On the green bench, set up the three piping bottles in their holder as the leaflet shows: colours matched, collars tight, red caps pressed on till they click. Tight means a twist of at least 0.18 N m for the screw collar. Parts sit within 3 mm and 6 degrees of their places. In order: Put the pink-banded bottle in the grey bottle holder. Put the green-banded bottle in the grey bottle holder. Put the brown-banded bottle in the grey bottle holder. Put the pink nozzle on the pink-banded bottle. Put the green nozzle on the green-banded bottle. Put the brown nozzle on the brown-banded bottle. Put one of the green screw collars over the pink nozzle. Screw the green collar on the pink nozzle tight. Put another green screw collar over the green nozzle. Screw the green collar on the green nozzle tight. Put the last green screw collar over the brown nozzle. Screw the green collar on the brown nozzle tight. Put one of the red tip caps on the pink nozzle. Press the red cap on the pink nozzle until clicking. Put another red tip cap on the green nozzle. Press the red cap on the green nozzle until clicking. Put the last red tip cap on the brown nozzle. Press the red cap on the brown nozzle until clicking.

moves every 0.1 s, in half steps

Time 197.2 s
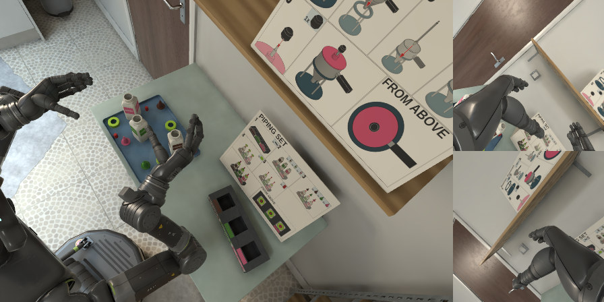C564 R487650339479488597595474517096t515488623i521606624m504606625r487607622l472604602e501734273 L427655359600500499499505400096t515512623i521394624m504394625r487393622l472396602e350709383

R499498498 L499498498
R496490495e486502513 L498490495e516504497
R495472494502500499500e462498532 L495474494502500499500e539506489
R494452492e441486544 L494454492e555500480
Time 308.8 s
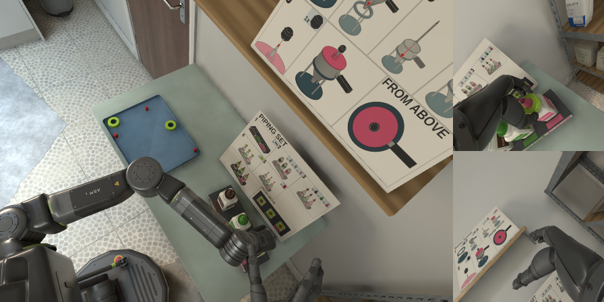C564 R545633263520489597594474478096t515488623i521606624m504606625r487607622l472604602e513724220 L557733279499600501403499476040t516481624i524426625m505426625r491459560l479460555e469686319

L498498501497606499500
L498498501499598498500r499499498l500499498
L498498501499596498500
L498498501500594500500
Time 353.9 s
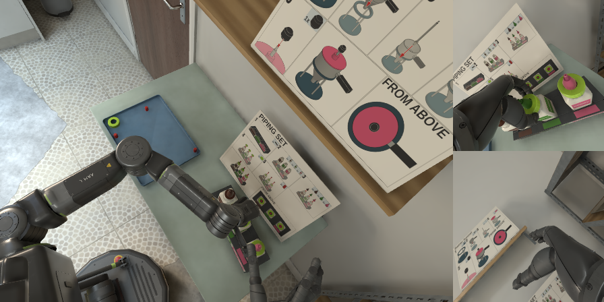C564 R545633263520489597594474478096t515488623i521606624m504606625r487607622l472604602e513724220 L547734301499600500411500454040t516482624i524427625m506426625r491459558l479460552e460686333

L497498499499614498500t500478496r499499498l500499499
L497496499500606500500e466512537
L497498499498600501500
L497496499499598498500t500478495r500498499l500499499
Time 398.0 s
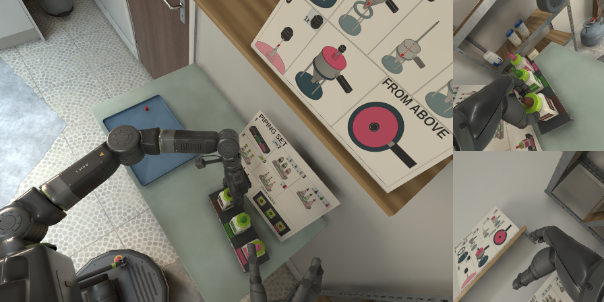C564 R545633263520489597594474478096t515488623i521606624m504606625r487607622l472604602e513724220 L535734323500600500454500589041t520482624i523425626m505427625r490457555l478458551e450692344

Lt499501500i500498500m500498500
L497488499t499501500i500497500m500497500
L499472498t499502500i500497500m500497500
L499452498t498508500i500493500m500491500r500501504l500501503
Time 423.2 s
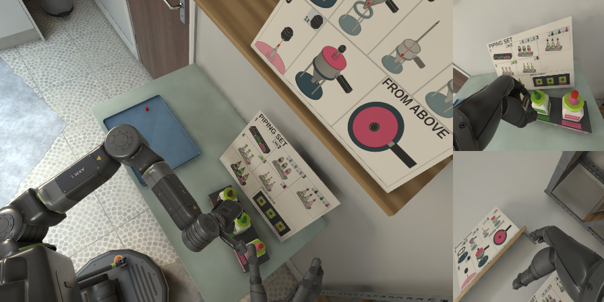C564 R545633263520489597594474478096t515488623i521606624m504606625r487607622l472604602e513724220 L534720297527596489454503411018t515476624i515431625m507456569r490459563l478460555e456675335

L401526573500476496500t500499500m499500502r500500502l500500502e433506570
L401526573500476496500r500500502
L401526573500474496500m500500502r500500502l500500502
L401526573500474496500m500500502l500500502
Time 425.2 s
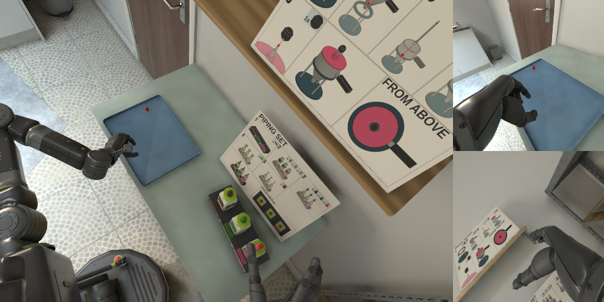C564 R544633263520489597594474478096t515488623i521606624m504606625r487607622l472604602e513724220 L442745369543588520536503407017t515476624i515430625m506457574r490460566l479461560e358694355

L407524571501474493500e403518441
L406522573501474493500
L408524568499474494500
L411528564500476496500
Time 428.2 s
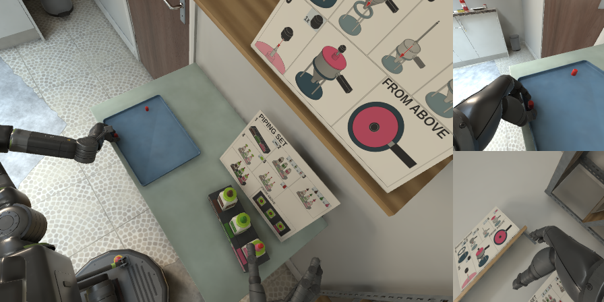C564 R544633263520489597594474478096t515488623i521606624m504606625r487607622l472604602e513724220 L417766391543585531559500419013t515473624i515433625m506457574r490460566l479461560e341695343

Lt500496500i500505500
Lt500496500i500505500
Lt500496500i500505500
Lt500497500i501505500
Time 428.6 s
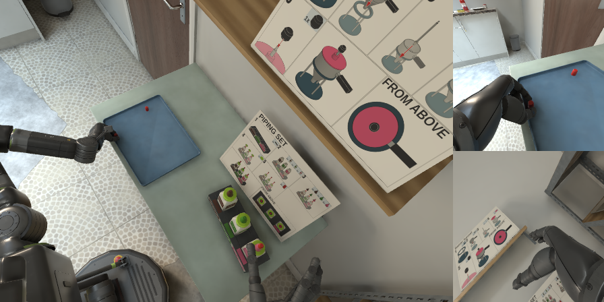C564 R544633263520489597594474478096t515488623i521606624m504606625r487607622l472604602e513724220 L417766391543585531559500419005t515468624i516439626m506457574r490460566l479461560e341695343

Lt500496500i501505500
Lt500496500i501506500
Lt500498499i500503499
Lt500494498i501507497m500500498r500499498l500499498
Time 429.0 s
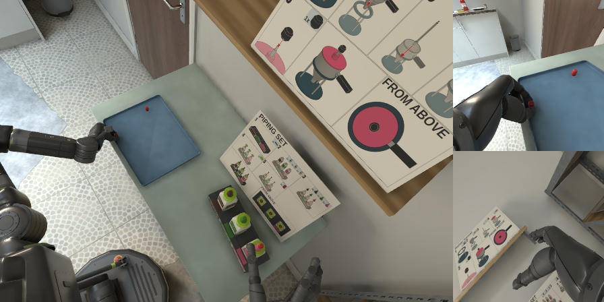C564 R544633263520489597594474478096t515488623i521606624m504606625r487607622l472604602e513724220 L417766391543585531559500419003t515468624i516442626m506457574r490460566l479461560e341695343

Lt500492497i501508496m500500497r500500497l501500497
L501494497t501490497i501508497m500500497l501500497
L509474491501504502500m500500497r500500497l501500497
L521452484502508504500t501491498m500500497r500500497e496504495
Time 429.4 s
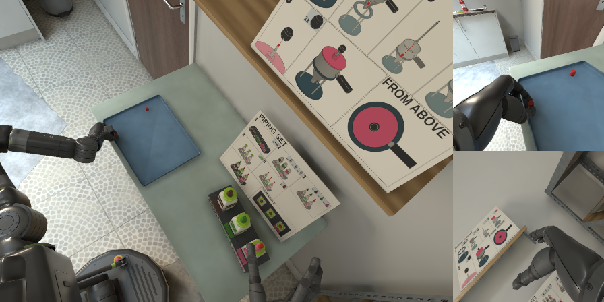C564 R544633263520489597594474478096t515488623i521606624m504606625r487607622l472604602e513724220 L418763391543585530557501418002t515467624i516442625m506456570r491460562l480461556e340695343

L548446465501514506500m500500497l500500498e509506509
L572454450501520506500m500500497r499500497l500500498
L590462437500526509500
L596462435500528509500m500500497r500499497l500499498
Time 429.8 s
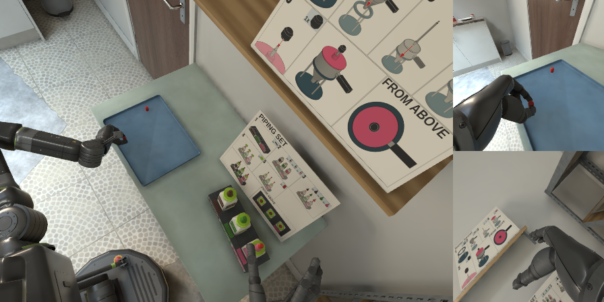C564 R544633263520489597594474478096t515488623i521606624m504606625r487607622l472604602e513724220 L432755381542587525545503411002t515467624i516442625m506456567r490460559l479461553e345696347

L599462431500528509500
L598464430500528509500m500500497r500499498l500499498
L598464430500528509500
L599462431500528509500
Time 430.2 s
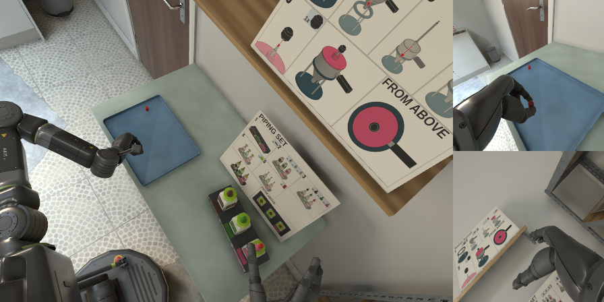C564 R545633263520489597594474478096t515488623i521606624m504606625r487607622l472604602e513724220 L451748368541590517528505404002t515467624i516442625m507456564r490459557l479459551e362694358

L599462431500528509500m500499499r499498499l500499499
L599462431500528509500e614472530
L598462430501528508500
L596462430501530508500
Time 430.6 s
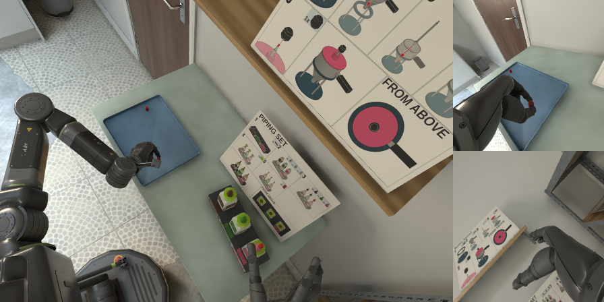C564 R545633263520489597594474478096t515488623i521606624m504606625r487607622l472604602e513724220 L470741355538592510509507401003t515467624i516442625m507455563r490458556l478458551e385689364

L598464430500530509500
L598462430500528509500
L598462430500528509500e612464485
L596462430500528509500e603466480
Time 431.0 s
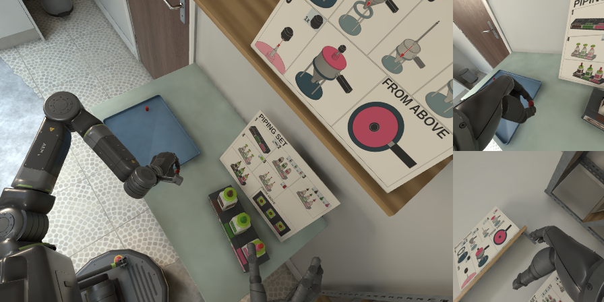C564 R545633263520489597594474478096t515488623i521606624m504606625r487607622l472604602e513724220 L489735341533595503489506401003t515467624i516442625m507455563r490458556l478458551e407684363

L596462430499528507500e596468474
L595462429501528506500e593474469
L598462430501528506500e594468460
L598462430501528508500
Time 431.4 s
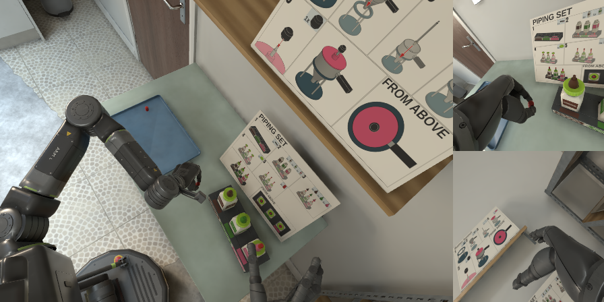C564 R545633263520489597594474478096t515488623i521606624m504606625r487607622l472604602e513724220 L508728328527596497471506404003t515467624i516442625m507455563r490458556l478458551e425678357

L598462430500530509500
L598462430500530509500
L596462430499528507500
L598464430501528506500e577480437
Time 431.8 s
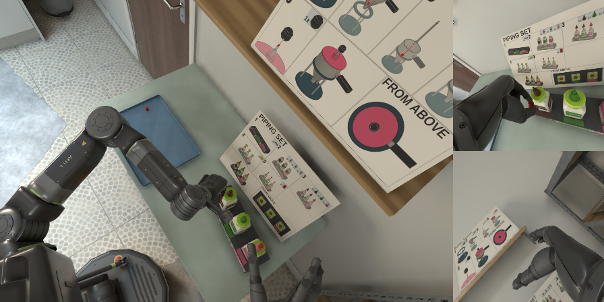C564 R545633263520489597594474478096t515488623i521606624m504606625r487607622l472604602e513724220 L527721315520598492453502412003t515467624i516442625m507455563r490458556l478458551e442674348

L592466432501526506500
L588470436501526506500
L571486448500520504500
L553500461502516504500
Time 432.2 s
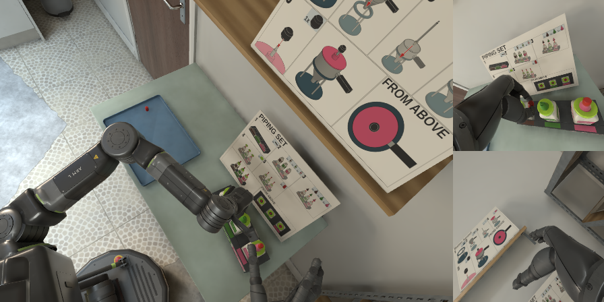C564 R545633263520489597594474478096t515488623i521606624m504606625r487607622l472604602e513724220 L543717303513599490440500420003t515467624i516442625m507455563r490458556l478458551e455672335

L528506479
hold
L498500501499500498500
L496498502
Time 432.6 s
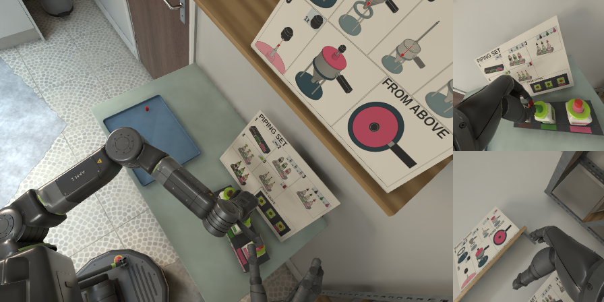C564 R545633263520489597594474478096t515488623i521606624m504606625r487607622l472604602e513724220 L545718302513599490438500422003t515467624i516442625m507455563r490458556l478458551e458673332

hold
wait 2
L496498500
hold
hold
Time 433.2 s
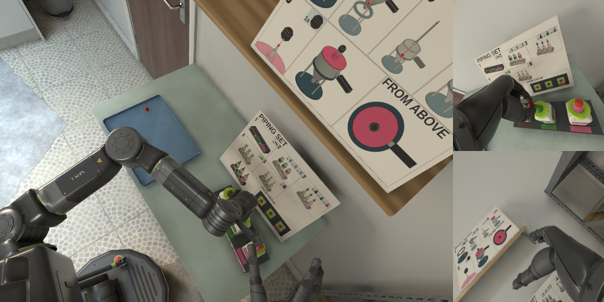C564 R545633263520489597594474478096t515488623i521606624m504606625r487607622l472604602e513724220 L545718302513599490438500422003t515467624i516442625m507455563r490458556l478458551e458673332

hold
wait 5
L507498492499500498500
L515500489497500499500
L513504490497500499500
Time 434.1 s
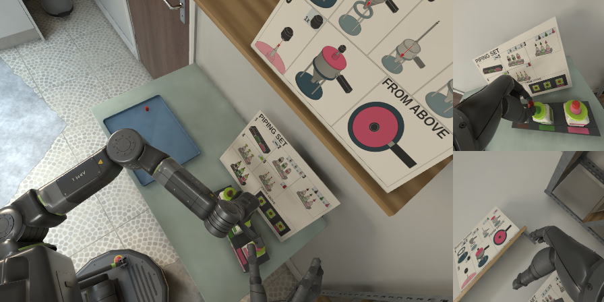C564 R545633263520489597594474478096t515488623i521606624m504606625r487607622l472604602e513724220 L547718300513598489438500422003t515467624i516442625m507455563r490458556l478458551e459673331

L505504496
L497504499
L493502503
L491502504
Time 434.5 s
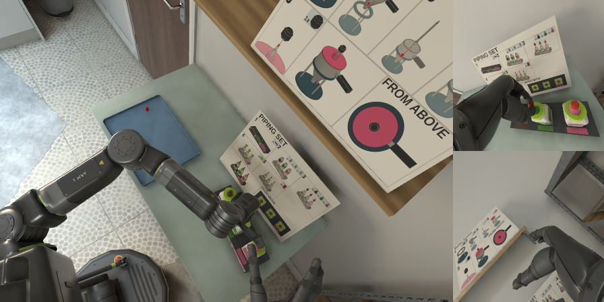C564 R545633263520489597594474478096t515488623i521606624m504606625r487607622l472604602e513724220 L547719300514598488438499422003t515467624i516442625m507455563r490458556l478458551e459674331

L492500506498500496500
L492500506491500489500e482502523
L490502507483500477500
L490502507476500471500
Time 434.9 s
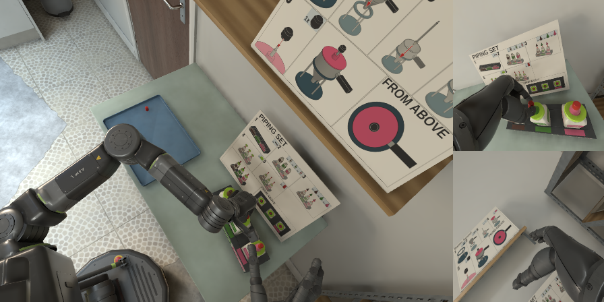C564 R545633263520489597594474478096t515488623i521606624m504606625r487607622l472604602e513724220 L546720301523596482438500422003t515467624i516442625m507455563r490458556l478458551e455675336

L490504507474500468500
L492504506475500469500
L493506503477500473500
L494506501486500484500
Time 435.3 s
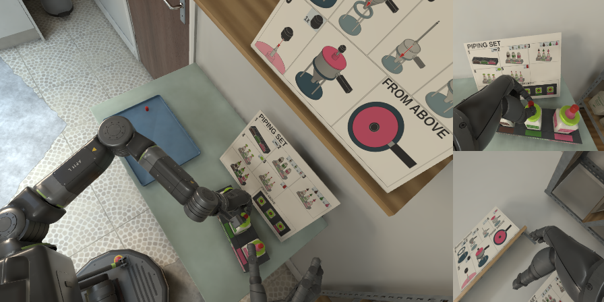C564 R545633263520489597594474478096t515488623i521606624m504606625r487607622l472604602e513724220 L546721302540585467438500422003t515467624i516442625m507455563r490458556l478458551e448682345

L496508500
L498506496499500498500
hold
hold
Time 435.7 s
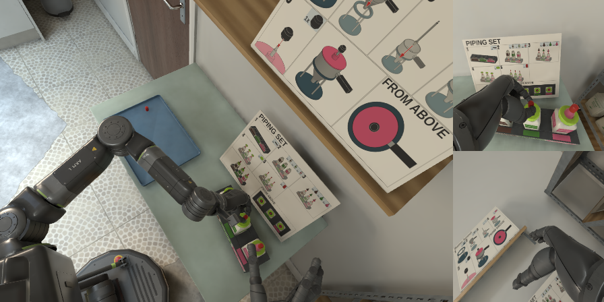C564 R545633263520489597594474478096t515488623i521606624m504606625r487607622l472604602e513724220 L546722302542584466438500422003t515466624i516442625m507455563r490458556l478458551e447684346

L498498501
hold
Lt501495499i501504499
Lt499500500i500500501
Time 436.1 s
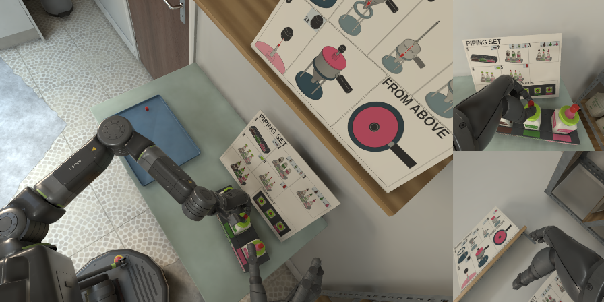C564 R545633263520489597594474478096t515488623i521606624m504606625r487607622l472604602e513724220 L545722302542584466438500422003t516467624i516441625m507455563r490458556l478458551e446684346

Lt500501500i500499500
Lt500502500i500499500
L499498498t500502500i500498499
L499496498502502499500t500503500i499497500
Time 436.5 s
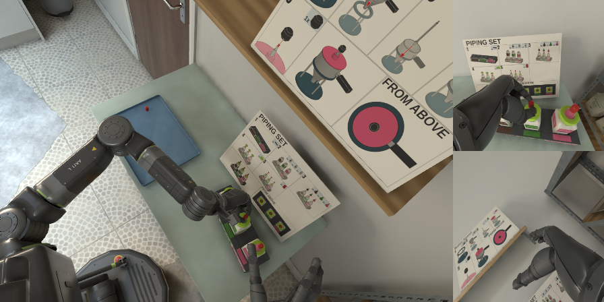C564 R545633263520489597594474478096t515488623i521606624m504606625r487607622l472604602e513724220 L546722302542584466438500422007t515469624i516440625m507455563r490458556l478458551e446684346

L499490498t500507500i499491500m500501504r500500503l500501503
L497478499r500501504
L499470498504500505500m500502505r501503504l501502506
L500466496510500513500m500500506r500501505l500501504
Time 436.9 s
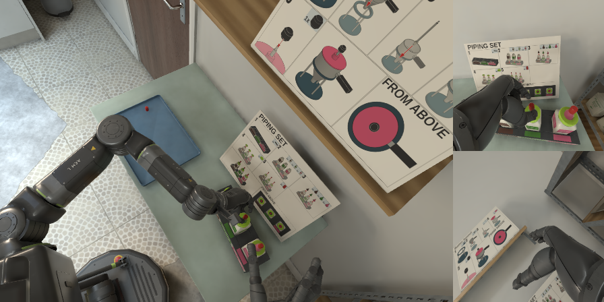C564 R545633263520489597594474478096t515488623i521606624m504606625r487607622l472604602e513724220 L546719302540586468437500422016t515475624i515431626m507457568r490460561l478460555e447682346

L498470490516500521500r500501504l500500503e528456465
L492476482520500524500m500499504r500499503l500500502e528450461
L487486475522500525500r500500502e533462457
L484498470522500525500m499500502r500500502l501500501e536470453
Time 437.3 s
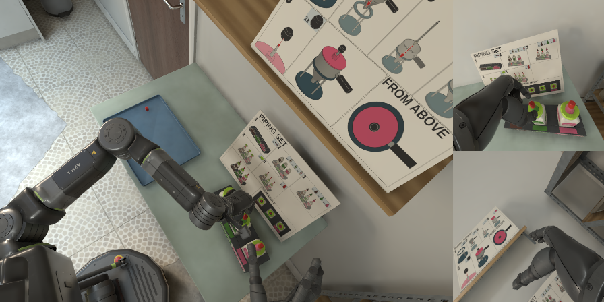C564 R545633263520489597594474478096t515488623i521606624m504606625r487607622l472604602e513724220 L544715299525595480437500422017t515476624i515431626m507456573r490460565l478460558e452674339

L489504476516500521500l501500501e527482464
L494510487
L497516497m500500501r500500501
L498516501l500501501
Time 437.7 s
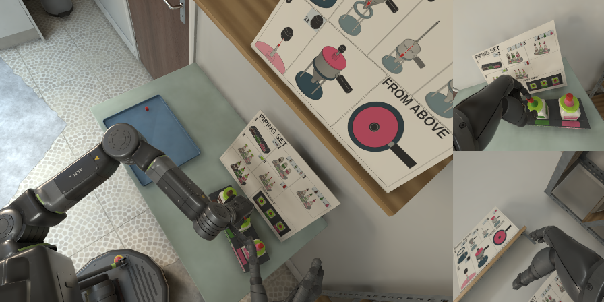C564 R545633263520489597594474478096t515488623i521606624m504606625r487607622l472604602e513724220 L543718297519597485437500422017t515476624i515431625m506457574r490460566l479460559e456672335

L498518501
L500524500
L501528502
L503530501499500503500i499498501
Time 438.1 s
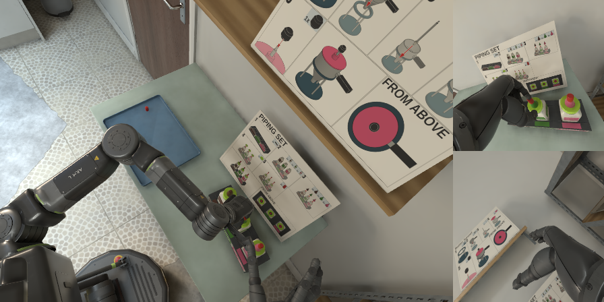C564 R544633263520488597594474478096t515488623i521606624m504606625r487607622l472604602e513724220 L543718297520597485437502422015t515476624i516434624m506457574r490460566l479461560e456673335

L501530502i499496501
L495530502
L491530500i498493502
L493528494i498491502
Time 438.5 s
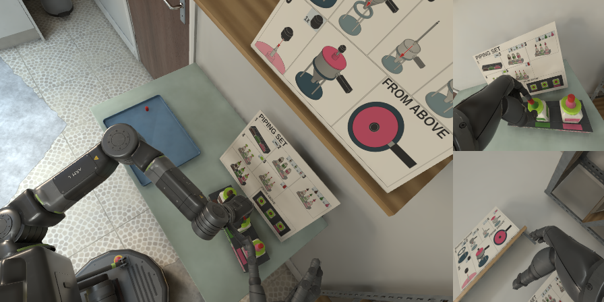C564 R545633263520489597594474478096t515488623i521606624m504606625r487607622l472604602e513725220 L543718298521597486437503422015t515476624i516435624m506457574r490460566l479461560e455673335

hold
L498530495i498491502
Li498491502
hold
Li498491502
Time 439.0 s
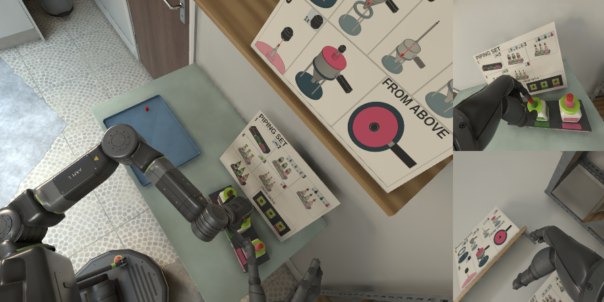C564 R544633263520488597594474478096t515488623i521606624m504606625r487607622l472604602e513724220 L543718297521597486437503422016t515476624i515432624m506457574r490460566l479461560e456673335

hold
Li498491502
Li498490503
hold
L496526502i498490502
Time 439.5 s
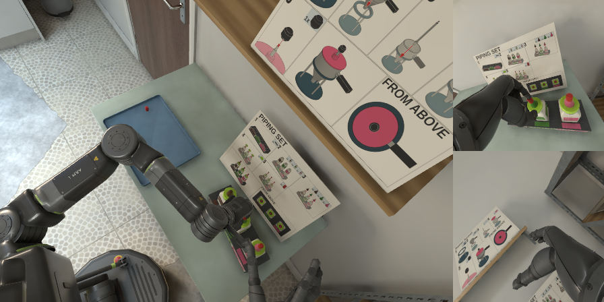C564 R544633262520488597594474478096t515488623i521606624m504606625r487607622l472604602e513724220 L543718297521597486437503422017t515476624i515431626m506457574r490460566l479461560e456673335

L496514502
L495502502
L497492503
L500484504i499494500
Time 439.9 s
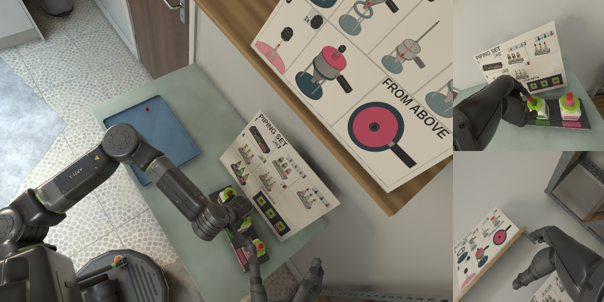C564 R545633263520489597594474478096t515488623i521606624m504606625r487607622l472604602e513724220 L542717297519597485437501422020t515476624i514424627m506457574r490460566l479461560e456673335

L504486509i499497500
L508490512i501505499
L512502517i501507499
L513512518i501507499
